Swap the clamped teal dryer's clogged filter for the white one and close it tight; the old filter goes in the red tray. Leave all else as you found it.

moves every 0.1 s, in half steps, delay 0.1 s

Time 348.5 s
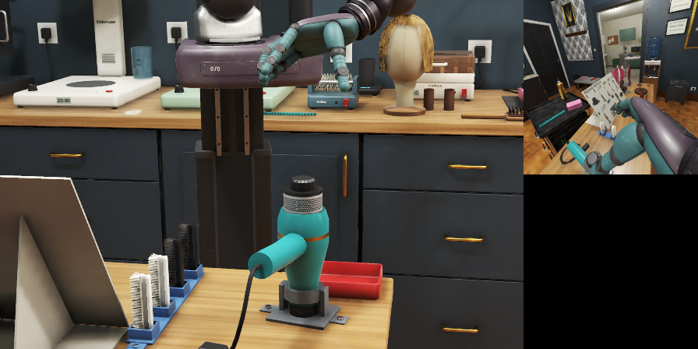C514 R513541542479572434402482512096t515488623i521606624m504606625r487607622l472604602e511441609

R451498499537528478500
R453498498536526476500
R453498498535524472500
R457498497535520472500
R461498497531516471500
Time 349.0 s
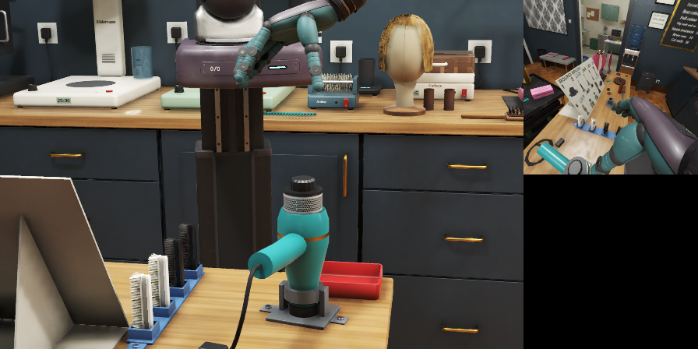C514 R504541542482589459404493528096t515488623i521606624m504606625r487607622l472604602e501439608

R474496498521510479500
R485498500511506488500
hold
hold
hold
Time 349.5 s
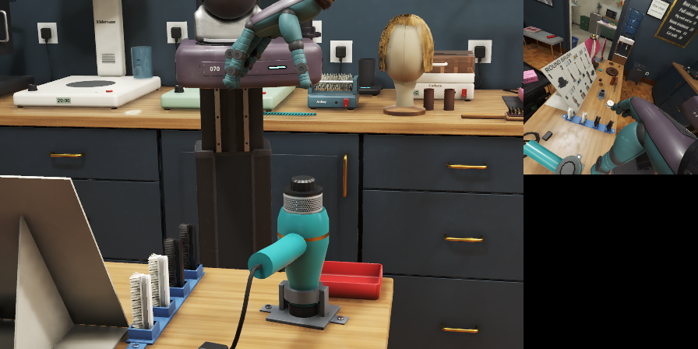C514 R501541542490595471406500534096t515488623i521606624m504606625r487607622l472604602e494438607

hold
hold
R497498503
R495498504
R494498506
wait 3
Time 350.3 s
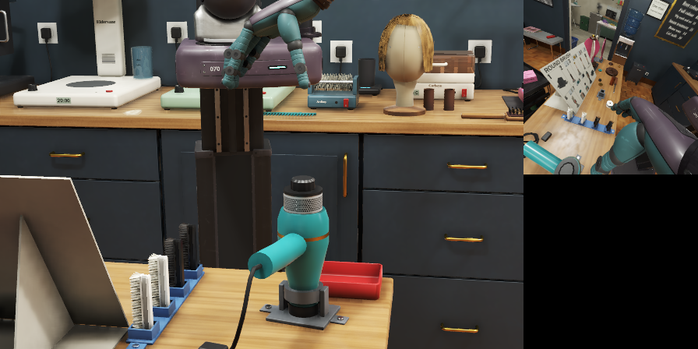C514 R500541543490595471406500534096t515488623i521606624m504606625r487607622l472604602e494438607

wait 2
Ri501500500r500487501l500497502
Ri502500500m501500500r500460494l502476507
Ri502500500m502500500r502439468l506444494
Rm502500500r503450451l507439465
Rr502476457l504463454
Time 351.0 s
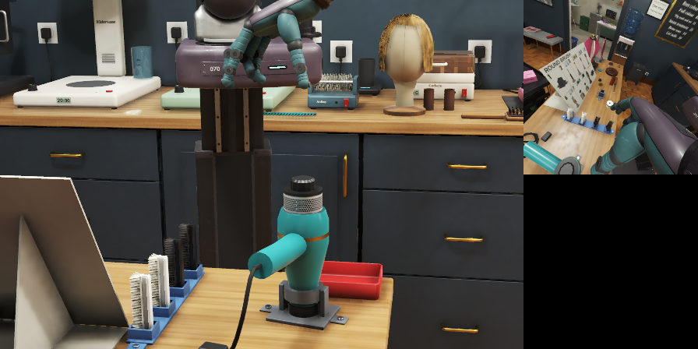C514 R500541543490595471406500534096t515488623i523605624m505606625r487564613l474575609e494438607

Rr501495478l501491465
Rl500500488
Rt500502501i501497501m500498500r500500494l501501495
R504496492506506498500t500512501i501485501m500488500
R514492479510512497500t500511501
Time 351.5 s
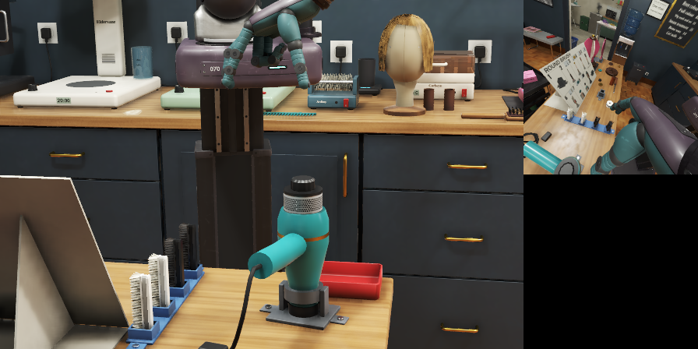C514 R500541543490595471406500534096t515489623i524604625m506605625r490540568l479539561e494438607

R527510458517522493500t500513501i500489500m500488500
R538536442522530489500t500512500m500488500
R542566434525536486500t500505500i500495500m500494500
R542582434527538485500t500504500m500495500
R534584443524536484500t500503500i500496500m500497500
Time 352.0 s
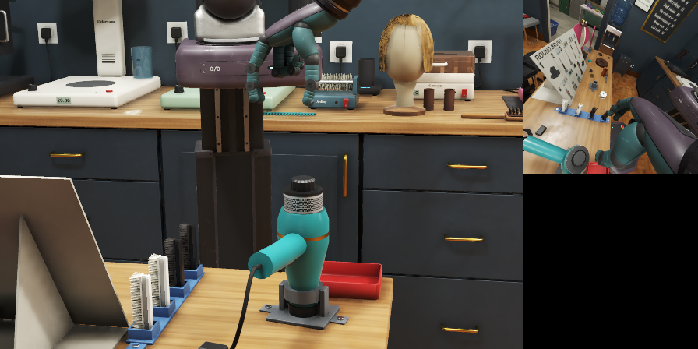C514 R506546534491598483412500548066t515507625i524588626m506587625r490540566l479539560e496448595

R528580456520534485500t500506500i500499500l500500499
R518568469515526487500t500499500i500499500l500500499
R509552482512520490500t500505500i500496500m500496500
R504532492506512494500t500499500i500499500m501500500l500500501
R501516497m500501500
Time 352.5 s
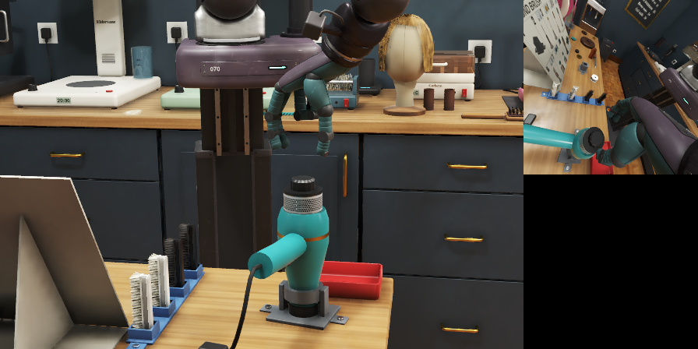C514 R512562525499600500426499567057t515511625i524583626m506583625r490540566l479539559e498469579

R499506503
Re489508493
hold
hold
hold
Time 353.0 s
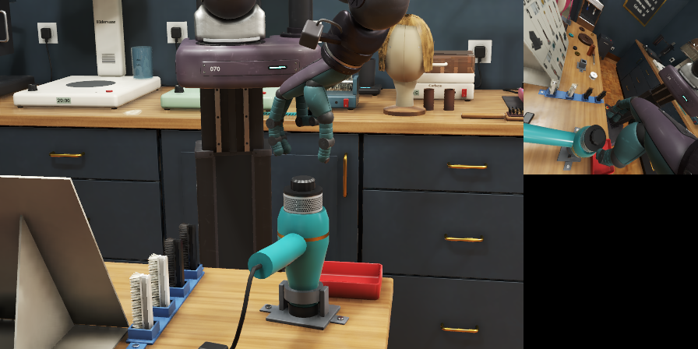C514 R512564525500600500427500568060t515509625i524584626m506585625r490540566l478539560e497472577

hold
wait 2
R499518503t500508500i500492500m500492500
R501536502499500498500t500511500i500488500m500488500
R501552502t500511500i500488500m500488500
R499552503t500511500i500487500m500488500
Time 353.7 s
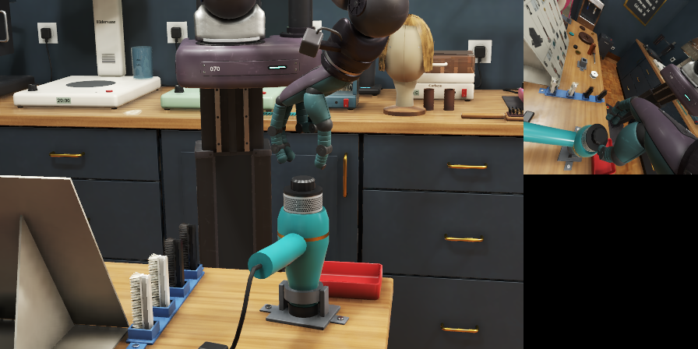C514 R512567525500600500427500568043t515517625i524575626m506575625r490540566l478539560e497473576

R499540503t500510500i500489500m500488500
R497526503t500510500i500494500m500494500
Rt500500499i499497499m500499499
Rt501510497i498493498m500495498r500501499l501500499
Rt502520494i498489497m500491496r500500497l501500497
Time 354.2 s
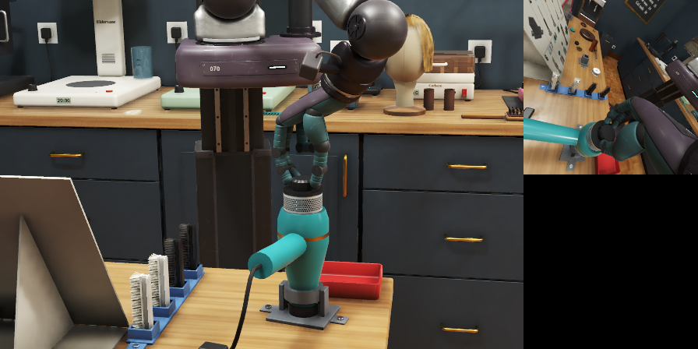C514 R512573525500600500427500568027t515524625i525567626m506567626r490540566l478539560e497477574

R501504502t503527491i498486495m500488495
Rr500500497l501500497
Rt503525492r500500497l501500497
Ri497486496
Rr500500497l500500498
